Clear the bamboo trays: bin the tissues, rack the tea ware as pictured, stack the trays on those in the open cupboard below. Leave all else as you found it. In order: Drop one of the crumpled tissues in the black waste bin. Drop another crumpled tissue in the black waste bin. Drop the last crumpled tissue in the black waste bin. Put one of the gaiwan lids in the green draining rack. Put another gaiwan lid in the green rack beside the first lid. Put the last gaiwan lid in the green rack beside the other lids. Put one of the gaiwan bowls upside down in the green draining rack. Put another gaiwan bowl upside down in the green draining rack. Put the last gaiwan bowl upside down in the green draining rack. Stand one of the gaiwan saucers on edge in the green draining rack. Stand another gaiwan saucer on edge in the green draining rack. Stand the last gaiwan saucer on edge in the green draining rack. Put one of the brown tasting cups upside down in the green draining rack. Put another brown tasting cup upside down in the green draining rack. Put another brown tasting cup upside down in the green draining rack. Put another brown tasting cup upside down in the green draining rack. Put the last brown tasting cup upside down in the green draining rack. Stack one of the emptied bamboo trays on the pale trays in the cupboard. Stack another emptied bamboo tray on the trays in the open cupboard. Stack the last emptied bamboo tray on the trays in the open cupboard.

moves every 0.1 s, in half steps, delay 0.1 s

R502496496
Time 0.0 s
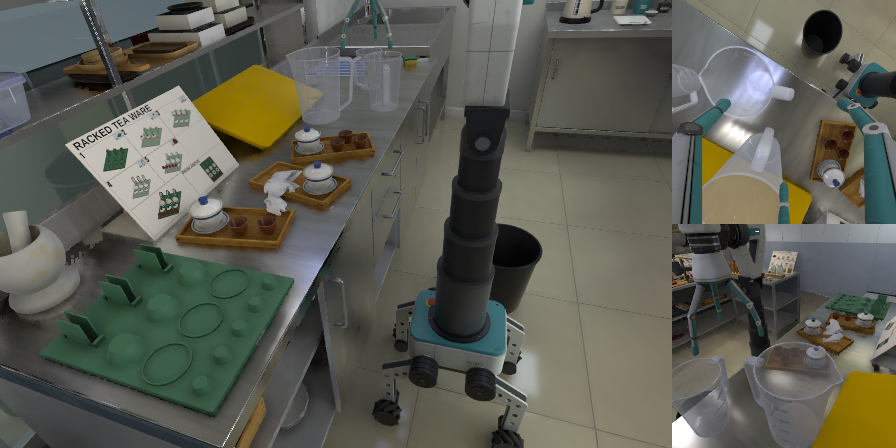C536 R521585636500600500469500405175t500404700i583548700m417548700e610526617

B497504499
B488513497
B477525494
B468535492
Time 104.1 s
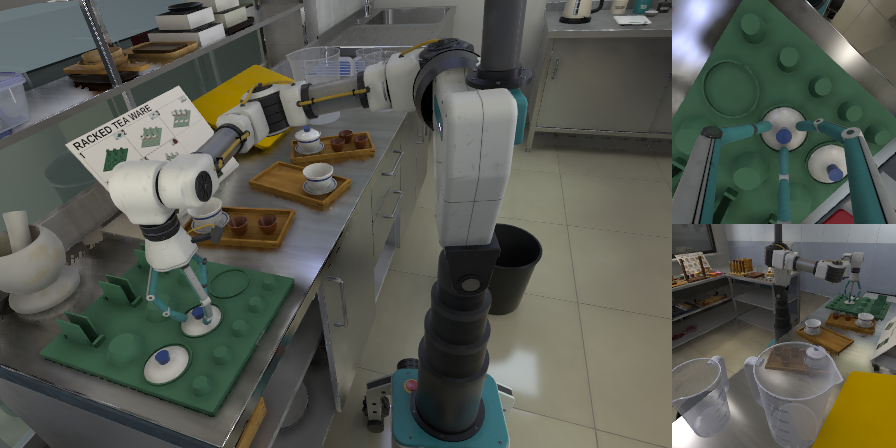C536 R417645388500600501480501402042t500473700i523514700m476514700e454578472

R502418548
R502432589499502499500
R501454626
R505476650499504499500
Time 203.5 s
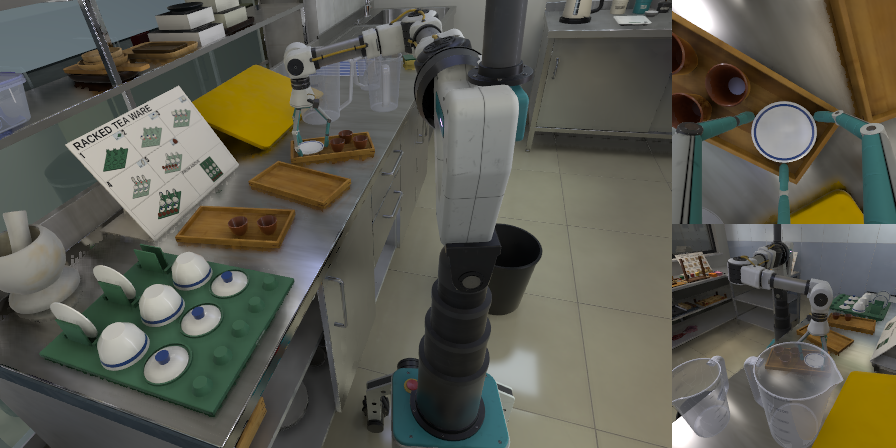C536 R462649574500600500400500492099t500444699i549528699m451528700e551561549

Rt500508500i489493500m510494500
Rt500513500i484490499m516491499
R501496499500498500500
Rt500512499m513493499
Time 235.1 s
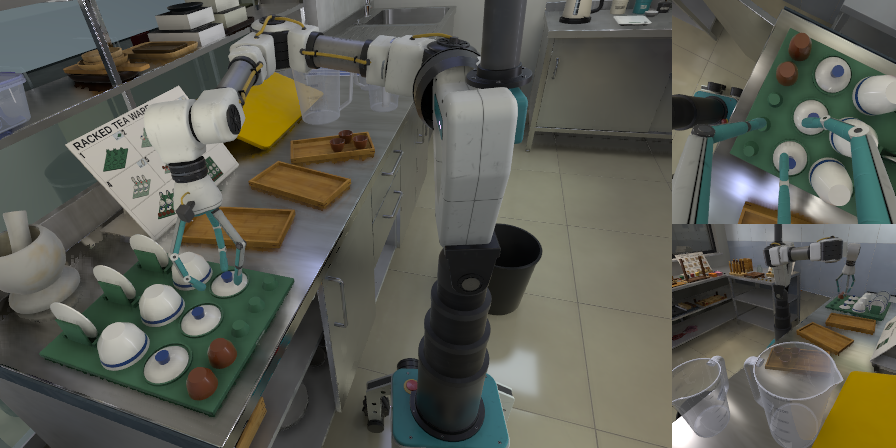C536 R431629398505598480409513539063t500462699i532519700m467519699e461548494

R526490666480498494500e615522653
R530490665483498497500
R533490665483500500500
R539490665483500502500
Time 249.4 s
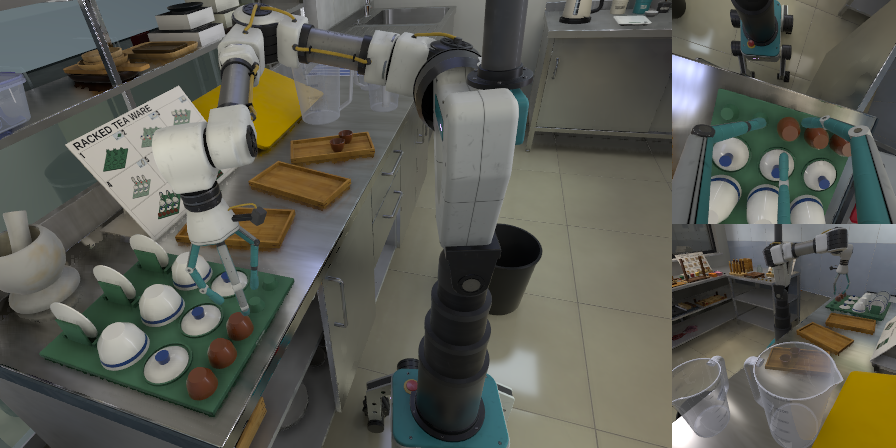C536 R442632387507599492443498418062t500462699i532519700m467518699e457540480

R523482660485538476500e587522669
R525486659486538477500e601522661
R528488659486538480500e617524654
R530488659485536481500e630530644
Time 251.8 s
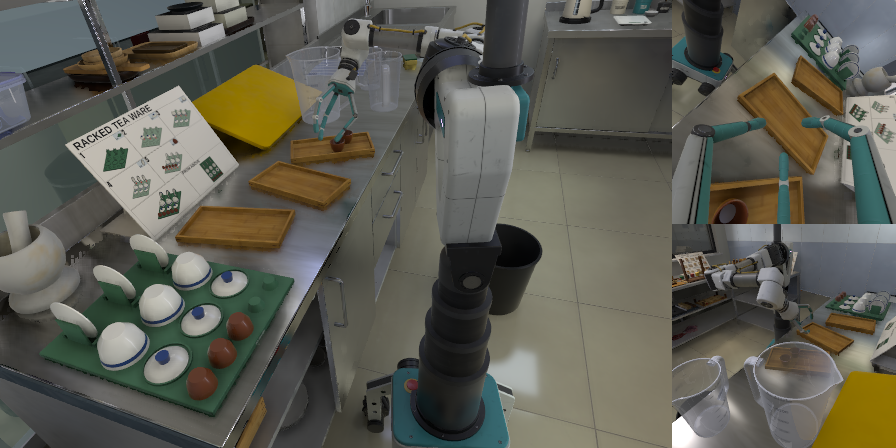C536 R480625542458567438410476535062t500462699i532519700m467518699e590574538

R572510642492540535500
R571512637494540537500e522552474
R567512625494536534500
R557510606495532530500
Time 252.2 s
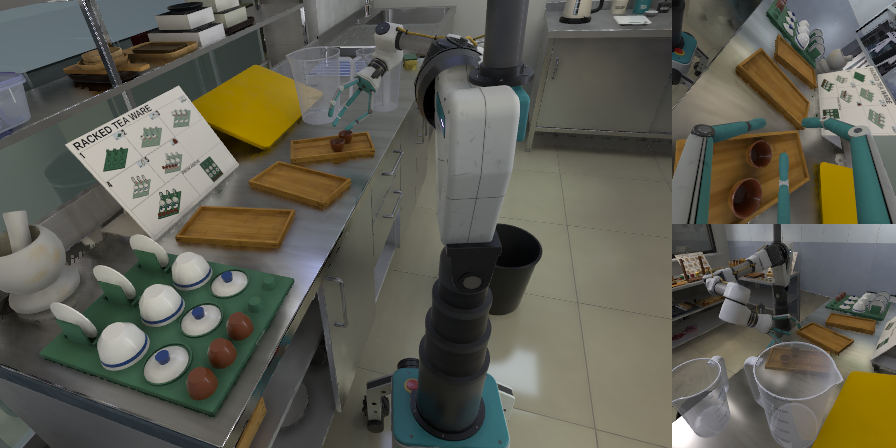C536 R490626567433553447426463556062t500462699i532519700m467518699e597581533

R542508579497524523500
R527504552498518516500
R515502524
hold
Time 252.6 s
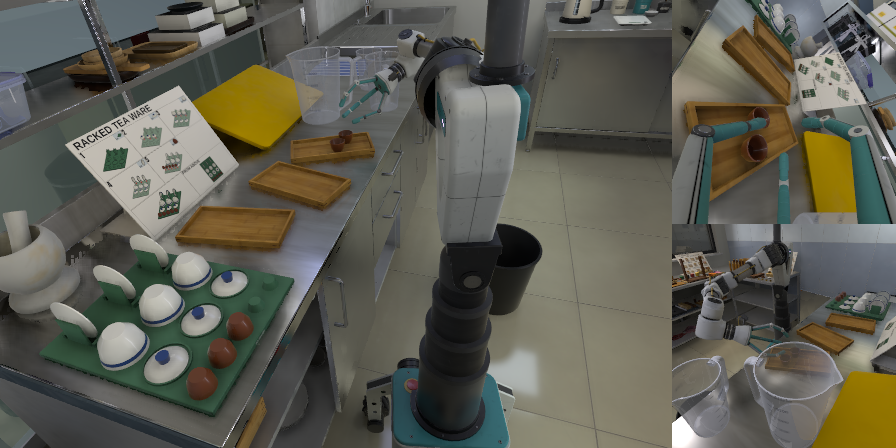C536 R497627583419540457442454567062t500462699i532519700m467518699e597587531

hold
R499496499500500500500
hold
hold
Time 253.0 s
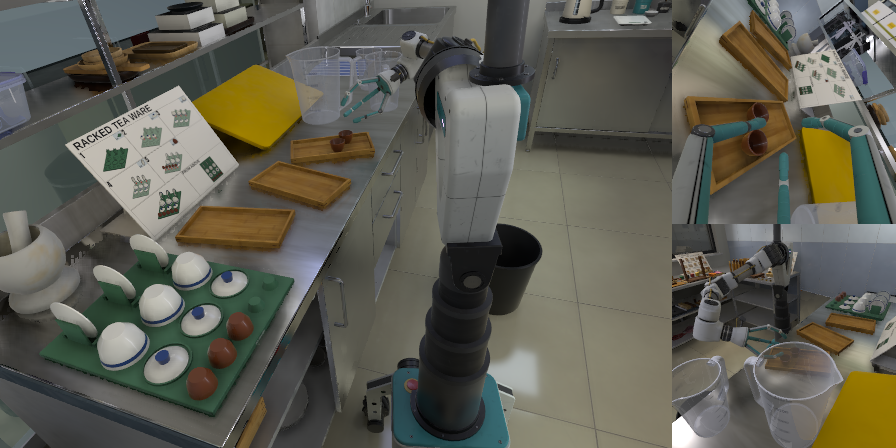C536 R498627585418539459444454569062t500462699i532519700m467518699e598587530

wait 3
R499496496
hold
R499496496
hold
hold
R493520496t500498500i502501500m498501500
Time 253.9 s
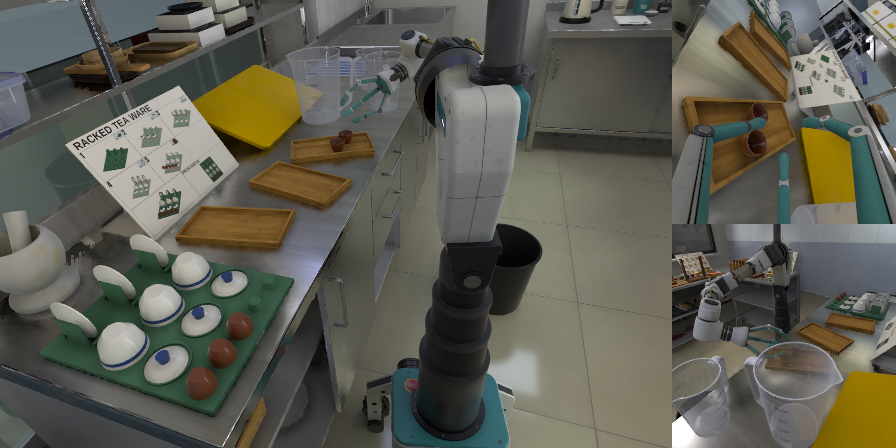C536 R498627585418539459444454569062t500462699i532519700m467518699e597587531

R486542494
R482564493i502501500
R482568493m499501500
R485564493
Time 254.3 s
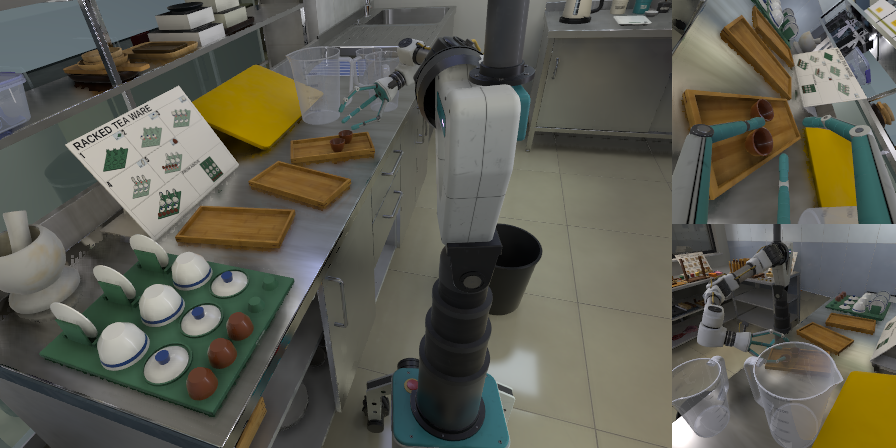C536 R496634584418539459444454569066t500460699i534520700m466519699e596589531

R487552493500500500500
R493532493
R497514494t500503500i498499500m502499500
R499504496t500508500i493496500m507496500
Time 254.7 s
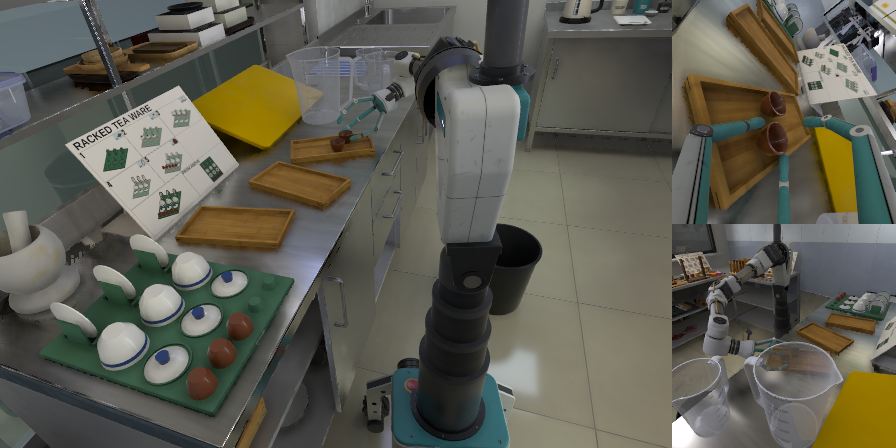C536 R494643584418539459444454569067t500460699i534520699m465520699e593592532

R500502497t500512500i490494500m510494500
Rt500501500i498499500m502499500
R503500497t500505499i494497499m506496499
Rt500508498i491495497m511492497
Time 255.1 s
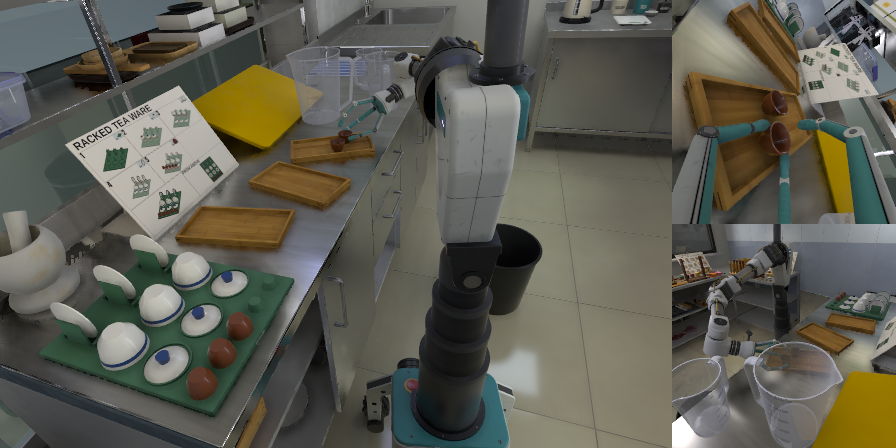C536 R494643584418539459444454569053t500467700i527516700m471518700e593593532

Rt500511497i487493496m514491496
R500498497
Rt500513498i494496499m513488497
Rt500512498m511486497
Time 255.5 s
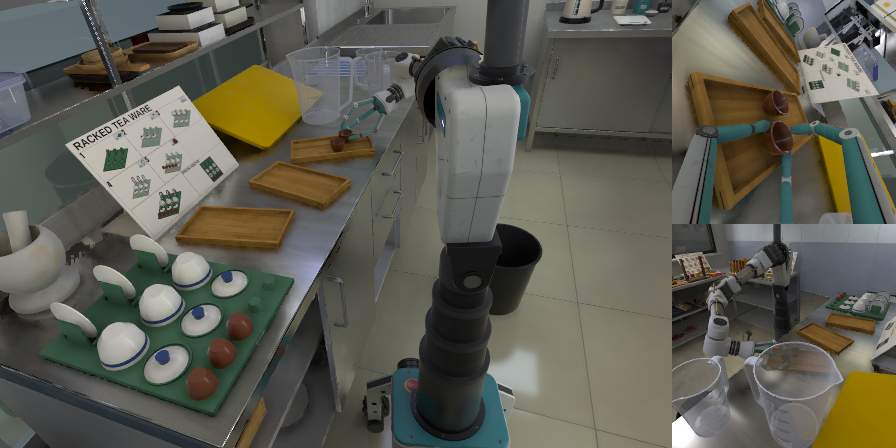C536 R494644584418539459444454569039t500470698i515509696m476519699e593593532

Rm510485497
R500484497t500509498i501500500m508485497
R502464496i502501501m507485497
R497438489501498499500t500508498i503502501m507486497
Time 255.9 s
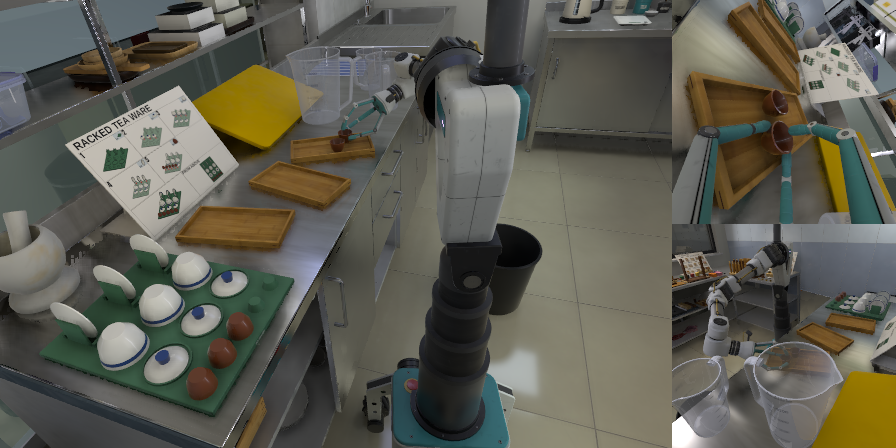C536 R494643584418539459444454569038t500471699i513507696m475519699e593593532

R489416474502492496500t500508499
R474414447502484487500m508488498
R454430411503474477500t500508499i502501501m507489498
R438454380505464468500
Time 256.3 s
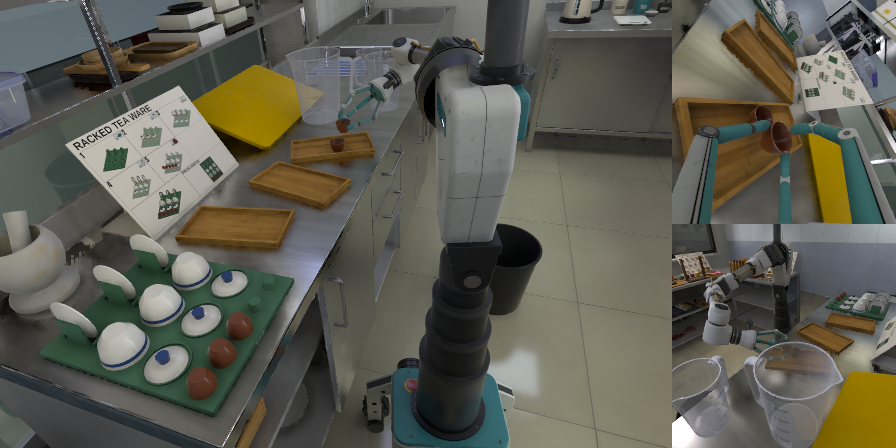C536 R492631579422543455438456565041t500470699i516509697m473517700e596588532

R428472361506460463500
R427480354508458465500e457452536
R428484353509458466500e443460538
R430486351511458468500e433464540
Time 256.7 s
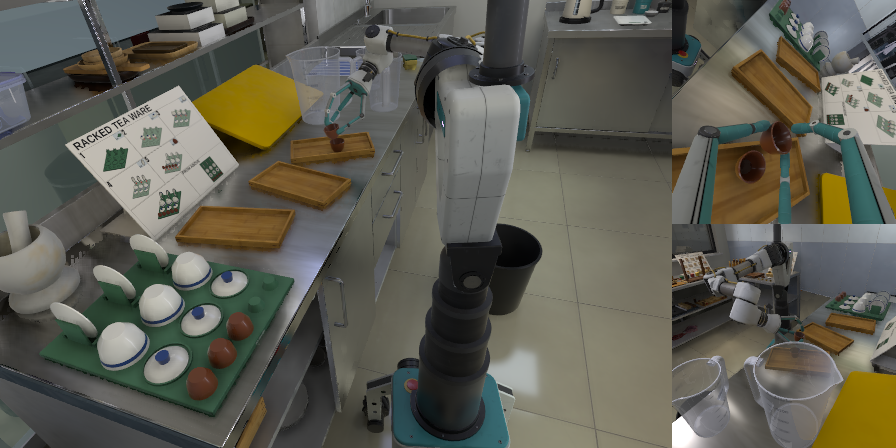C536 R482627556444559442418468548042t500470699i517510698m473517700e593578536

R431488350513458471500
R435492349513458473500
R437492347516458476500
R438492346517460478500
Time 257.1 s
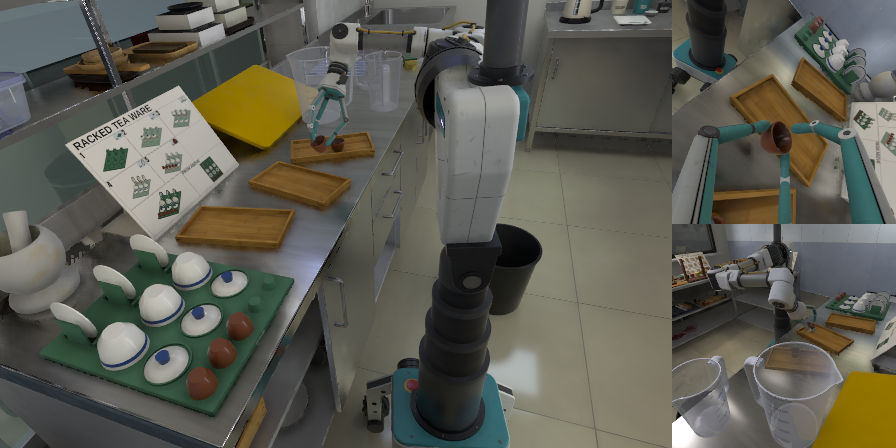C536 R472627531470571436405481524042t500470699i517510698m473517700e582572542

R438494343519460482500
R441496343520460483500
R443496342520460486500
R447498340523460489500
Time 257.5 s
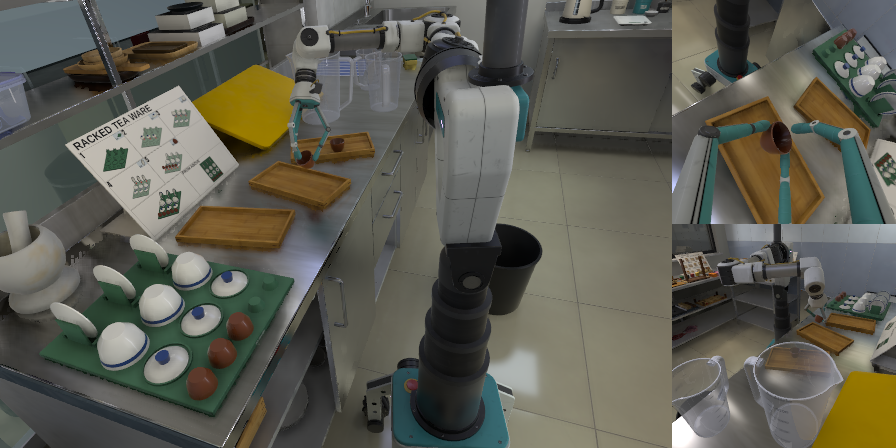C536 R463627506493580440400491499042t500470699i517510698m473517700e563564548

R448498339524460493500e346458501
R453500338524460496500
R456500338526460498500
R460504336527460502500
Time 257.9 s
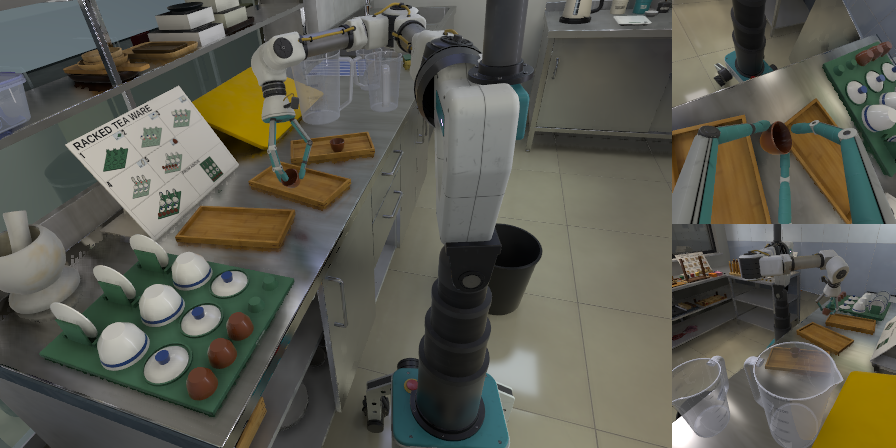C536 R456627480510588453403497475042t500470699i517510698m473517700e537557549

R461506335527460505500
R463506334528460509500
R465506334528458512500
R470508332528458515500
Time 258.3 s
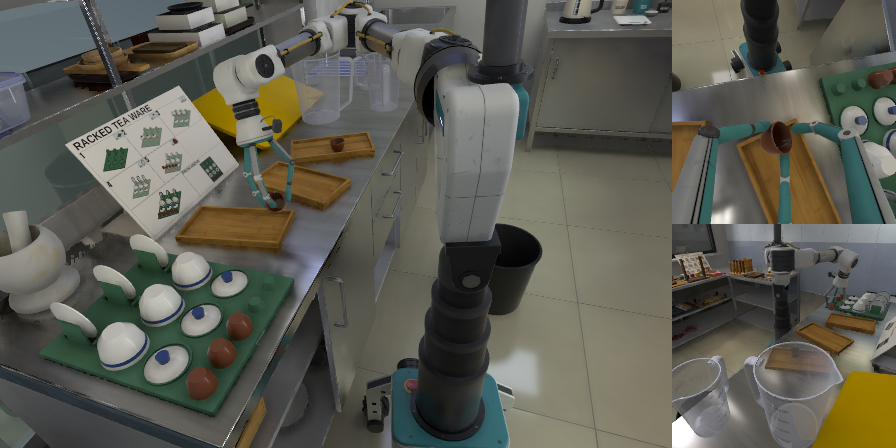C536 R449629454517594471412502453042t500470699i517510698m473517700e506552540

R473510332528458518500e345426364
R477512334529458522500e355420343
R478512335531456526500e371426330
R485514343528458526500e391460331
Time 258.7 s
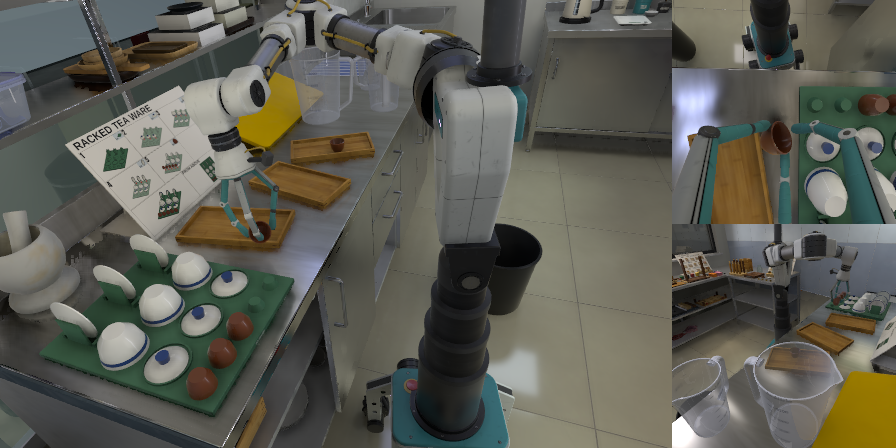C536 R444632428512599492426504433042t500470699i517510698m473517700e478542517

R488514357525460526500e413478342
R490512385519468523500e439486370
R495508419514478517500e462490406
R497504450508486511500
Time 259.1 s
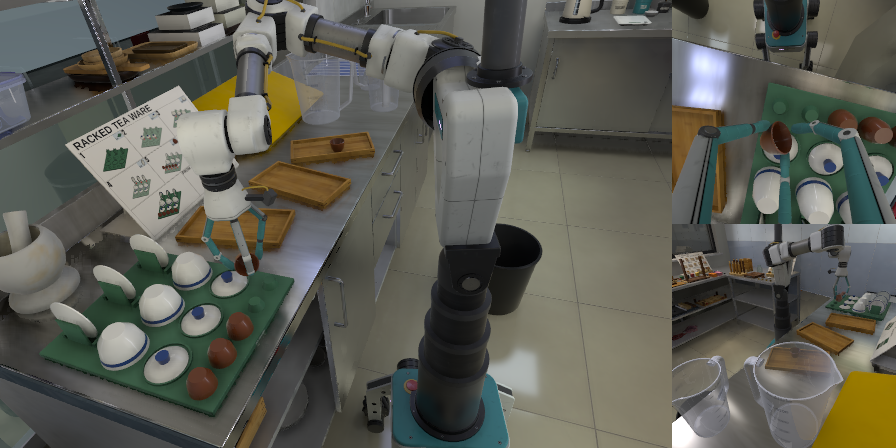C536 R440635406499600508442505419042t500470699i517510698m473517700e461537489

R500500477503494506500
hold
R503498497
hold
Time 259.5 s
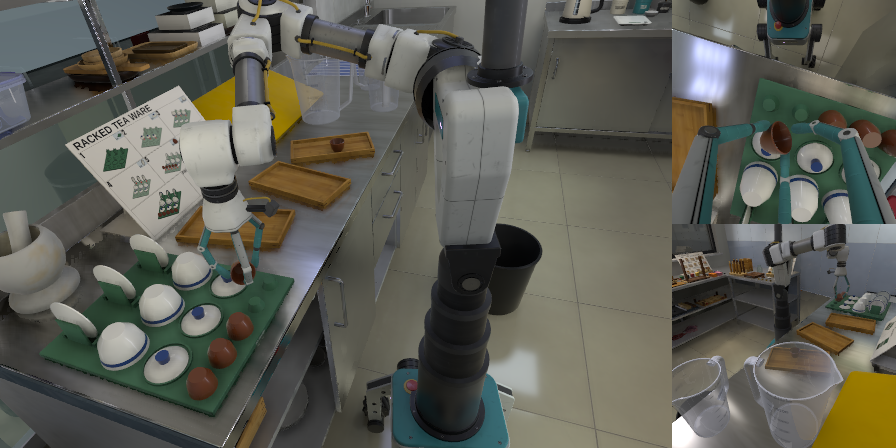C536 R440635402495599510445505417042t500470699i517510698m473517700e459535482

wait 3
R503500497
hold
hold
R504518496
